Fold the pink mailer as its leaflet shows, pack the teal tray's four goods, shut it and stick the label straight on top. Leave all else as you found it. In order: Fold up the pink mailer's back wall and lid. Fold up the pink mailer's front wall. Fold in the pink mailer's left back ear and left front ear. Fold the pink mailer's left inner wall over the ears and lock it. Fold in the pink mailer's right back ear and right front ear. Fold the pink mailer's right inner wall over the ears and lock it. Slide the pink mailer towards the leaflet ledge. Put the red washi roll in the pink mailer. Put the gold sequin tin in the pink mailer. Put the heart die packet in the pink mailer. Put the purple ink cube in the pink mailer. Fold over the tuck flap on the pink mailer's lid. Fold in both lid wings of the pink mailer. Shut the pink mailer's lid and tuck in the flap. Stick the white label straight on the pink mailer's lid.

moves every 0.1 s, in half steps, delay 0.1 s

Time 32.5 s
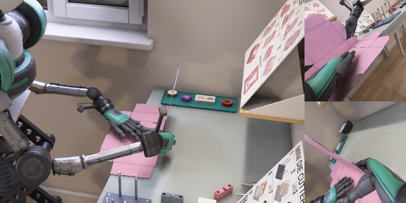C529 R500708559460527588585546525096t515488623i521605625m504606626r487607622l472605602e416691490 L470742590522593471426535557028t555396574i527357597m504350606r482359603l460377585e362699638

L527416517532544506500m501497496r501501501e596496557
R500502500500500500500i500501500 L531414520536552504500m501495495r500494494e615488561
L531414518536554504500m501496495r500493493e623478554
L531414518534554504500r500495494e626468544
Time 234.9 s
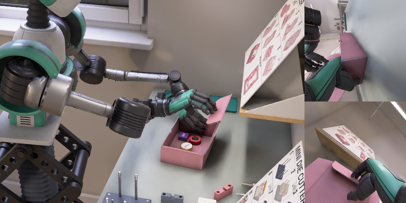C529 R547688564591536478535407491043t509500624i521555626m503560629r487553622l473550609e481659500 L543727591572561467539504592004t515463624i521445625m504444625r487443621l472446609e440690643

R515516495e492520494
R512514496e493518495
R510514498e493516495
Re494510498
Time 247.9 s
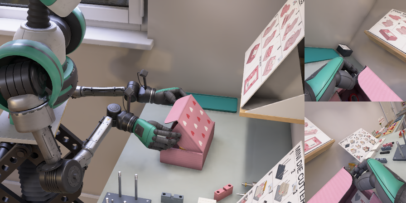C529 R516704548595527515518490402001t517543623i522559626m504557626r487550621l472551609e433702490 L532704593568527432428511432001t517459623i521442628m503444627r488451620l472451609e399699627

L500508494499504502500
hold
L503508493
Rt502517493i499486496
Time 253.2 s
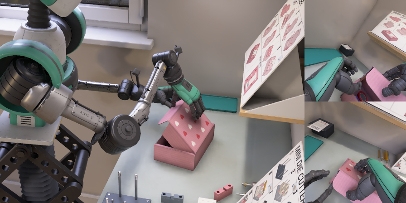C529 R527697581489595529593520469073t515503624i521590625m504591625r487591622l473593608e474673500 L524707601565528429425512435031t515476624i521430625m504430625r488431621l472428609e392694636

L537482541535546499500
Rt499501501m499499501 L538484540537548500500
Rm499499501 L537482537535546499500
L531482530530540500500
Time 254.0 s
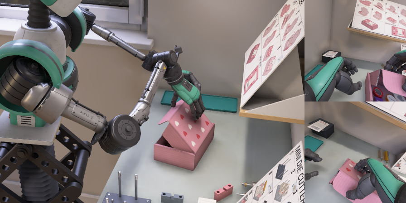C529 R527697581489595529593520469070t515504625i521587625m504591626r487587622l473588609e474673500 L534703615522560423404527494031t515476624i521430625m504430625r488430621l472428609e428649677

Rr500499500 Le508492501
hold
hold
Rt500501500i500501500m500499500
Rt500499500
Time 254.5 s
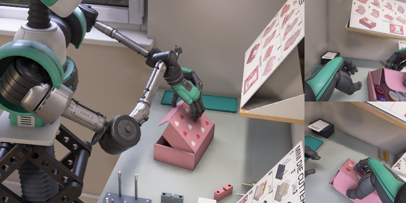C529 R527697581489595529593520469067t515506625i521586625m504590625r487587622l473586609e474673500 L534703616520562424404527496031t515476624i521430625m504430625r488430621l472428609e429648677

Rt500498500i500502500
Rt500497500m500500501 L499498497
Ri500502500
Rt500498500
Rt500499500
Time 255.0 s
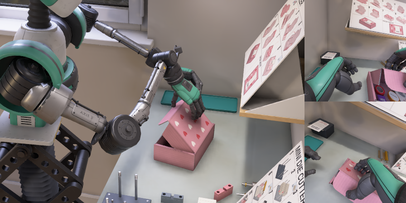C529 R527697581489595529593520469071t515503625i521588625m504591626r487587622l473586609e474673500 L534702616520561424404527496031t515476624i521430625m504430625r488430621l472428609e429648677

Rt500504500i500498500m500499499
Rt500506500i500497500m500498499
Lt499502500i500497501m500502499
Lt500512502i499486503m501514489r500509495l501504499
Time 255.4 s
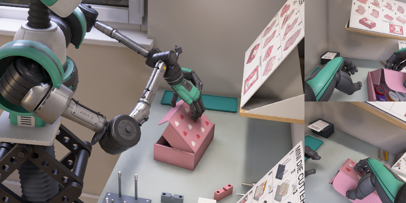C529 R527697581489595529593520469069t515504625i521587625m504590625r487587622l473586609e474673500 L534702616520561424404527496031t515476624i521430625m504430625r488430621l472428609e429648677

Lt500525501i497474501m501524472r501526479l504518492
Lt500528499i495471497m502522462r502527462l507531475
Lt500524497i496480496m501510467r503515458l504527460
Lr501504470l503511462
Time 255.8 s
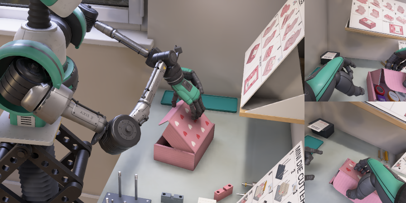C529 R527697581489595529593520469068t515506625i521586625m504590625r487588622l473586609e474673500 L534702616520561424404527496054t515499626i518404627m505455596r489456598l476450598e429648677

Li499497499m500501492r500500485l501502481
Lm500500495l501500494
L500500500502502501500l500500498
Rt500501500 L509500493509514499500r500500499
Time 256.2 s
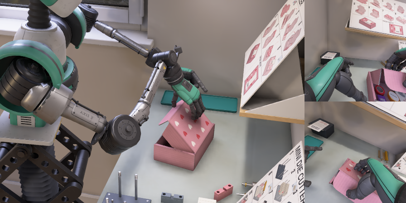C529 R527697581489595529593520469068t515506625i521586625m504590625r487588622l473586609e474673500 L534702616520561424404527496071t515512623i515395624m506457576r490460567l479462562e429648677

Rt500499500i500501500m500500501 L519498486520528500500r500500499e534508491
Rt500501500i500499500m500497500r500499500 L527498483529538499500l500499499
Rl500497500 L530502480537544500500
Rt500501500m500497500 L534504475541550500500
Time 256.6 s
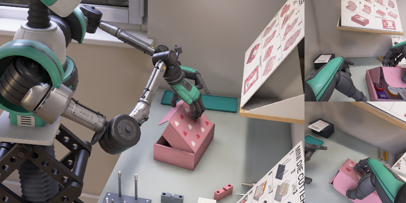C529 R527697581489595529593520469068t515505625i521586625m504590625r487587622l473586609e474673500 L537703614509570429405527515072t515512623i515395624m506457575r490460566l479461561e434649675

L537504474543554501500
Rt499500500 L536502472543556501500
L535504467543556501500
L537510459544556499500
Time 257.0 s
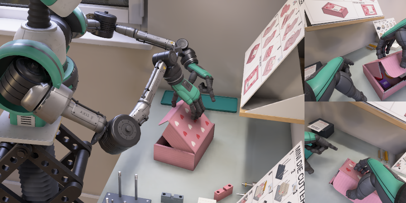C529 R527697581489595529593520469068t515505625i521585625m504590625r487587622l473583609e474673500 L544704609484588456421515559072t515513623i515395624m506457575r490460566l479461560e456653664

Ri500501500 L540520447544556499500
L540528435543554501500
L534534430539550501500
R497502501 L523536429532542501500
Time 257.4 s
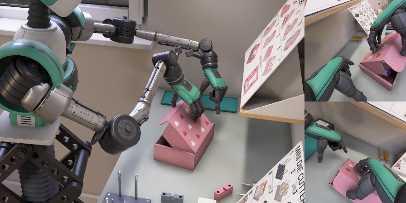C529 R527697581489595529593520469068t515504625i521586625m504589625r487587622l473583609e474673500 L551709599473596492449493586072t515513623i515395624m506457575r490460566l479461560e476651644

R495506502500500496500 L501542435520524500500
R490510504498500490500 L481544442508510497500
R487514505495500487500 L466538466
R486514507495500487500 L466522488
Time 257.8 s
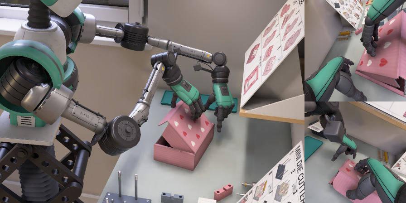C529 R527698581492596528594517469068t515504625i521586625m504589625r487587622l473583609e473674500 L552716589473596508463482591072t515513623i515395624m506457575r490460566l479461560e481652635

R491512505 L476510501
hold
hold
hold
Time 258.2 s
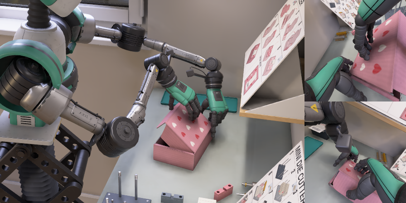C529 R525699582498597526594510469068t515504625i521586625m504589625r487587622l473583609e473675500 L547719587475596508463483591072t515513623i515395624m506457575r490460566l479461560e478654640

hold
L500500500
hold
hold
L502500501
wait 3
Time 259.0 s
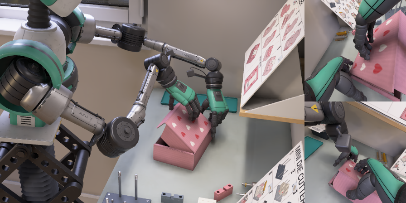C529 R525699581498597526594510469069t515504625i521586625m504589625r487587622l473583609e473675500 L547719587474596507463483591072t515513623i515395624m506457575r490460566l479461560e478654639

R493506501497500492500t501508500i500496500m500497500r500499500 L497500503500498500500
R488510504494498482500 L494500504e498492510
R485514505493498475500
R488514504492500473500t500506500i500496500m500495500l500498500
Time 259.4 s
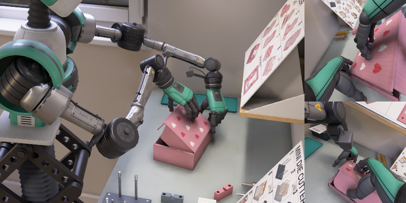C529 R524700582506597523595502469063t515509625i521584625m504589625r487587622l473583609e472675499 L547720588474596507462483591072t515513623i515395624m506457575r490460566l479461560e478654640

R490512502491500470500t500505500i500495500m500494500l500497500
R493512501491500470500t500505500i500495500m500494500r500499500l500497500
R493512501490500472500t499505500i500495500m500495500l500497500e502500496
R493514501490500472500t499505500i500495500m500496500l500497500
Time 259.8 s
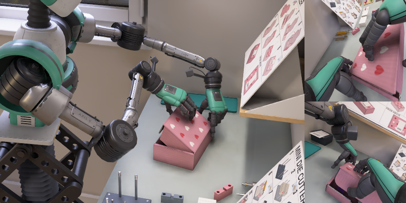C529 R523703582527595517593479470054t516513625i521580625m504583625r487586622l473580609e471677498 L547720588474596507462483591072t515513623i515395624m506457575r490460566l479461560e478653641

R493512501491500470500t499505500i500495500m500496500r500499500l500497500
R491512501490500468500t499505500i500495500m500496500l500497500
R488512502489500469500t500505499i500494499m500496499l500497500
R488514502490500472500t499505499i500494499m500496500r500499500l500497500
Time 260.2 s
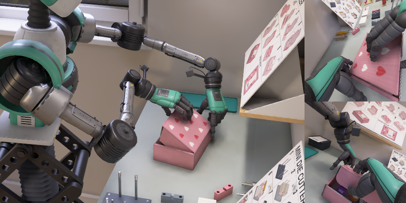C529 R522704582544589512587460472048t516516625i521578626m504580625r487585622l473576609e471677498 L547719588474596507462483591072t515513623i515395624m506457575r490460566l479461560e478653641

R490514504490500472500t499505499i500493499m500496500l500497500
R488516504492500473500
R490516504493500480500r500499500e498500510
R492514503496500490500t499504500i499494500m500497500l499498500
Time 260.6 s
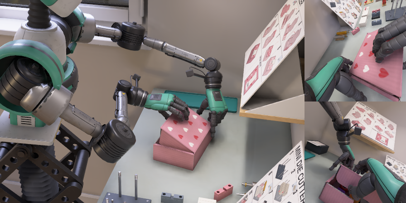C529 R521707582560580506578443475043t516518624i521575625m504577625r487584622l473573609e470678500 L547719588474596507462483591072t515513623i515395624m506457575r490460566l479461560e478653641

R497510503499500497500
R496510500501500503500r500499500
Rt500504499i500495499m500497499
Ri500496499
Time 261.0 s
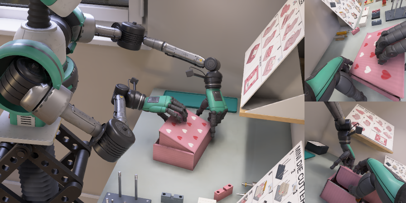C529 R520708583561579506577442475042t515519624i521574626m504577626r487583622l472572609e470678501 L547719588474596507462483591072t515513623i515395624m506457575r490460566l479461560e478653641

R500502500r500499500
hold
Ri500495499
R494500498502500505500r500499500 Lt500490502i500505502
R487498495504500510500 Lt500484502i500511502
R483498493507498520500 L508492501t500485501i500511501
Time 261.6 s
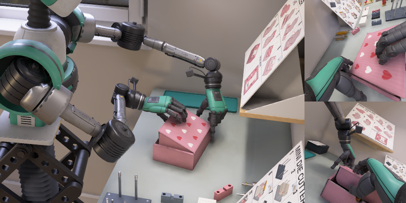C529 R519709583560580506578443474041t515519624i521574625m504577625r488582622l472572609e470678501 L547720588474596507462483591064t515507624i515398625m506457575r490460566l479461560e478653641

R488500497508498532500t500504500m500496500r500499500l500499500 L522480505500498500500t500490500i500512500
R494500500513500542500 L533464525t500491500i500510500
R500502500515500547500m500495499e499502493 L536454559t500488500i500511500
R502502501515500547500t500502500i500500501m500495499r500499500 L531454582496494494500t500489500i500511500
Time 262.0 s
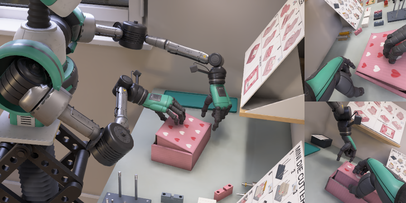C529 R517709582540591513589465472039t515520624i521570624m504578626r488581622l472571609e469680498 L551715591474596507461483590041t515491625i515414626m506457575r490460566l479461560e479652639

R502504501515500547500t500501500m500496499 L520462582491484481500t500491500i500511500
R502504501517500548500m500495499l500499500 L508474575486472466500t500492500i500512500
R502506501517500548500l500498500 L496484566480462455500t500492500i500506500
R504506502513500542500t500497500i500504500m500498500r500495500l500507500 L492488560476456449500t500497500i500505500
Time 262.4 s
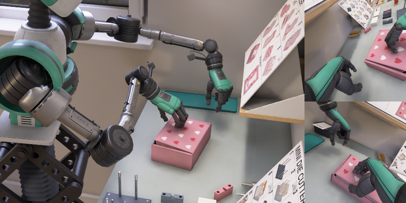C529 R516710583509597523595498470037t515521624i521571626m504576625r488580622l472570609e468680497 L556708606489599498448496585021t515479625i515428626m506457574r490460566l479461560e473649649

R502508501510500532500e503498503 L489492556472456447500t500498499i500505499
R503510499507502520500r500493500 L491492557472456447500t501492498i501511498m500500498r500500498l500500498
R502512496m500501500r500495500 L493496562472456447500t500499500i500501500m500499500r499500500l500500499
R501512498 L496496561477460451500r500500501
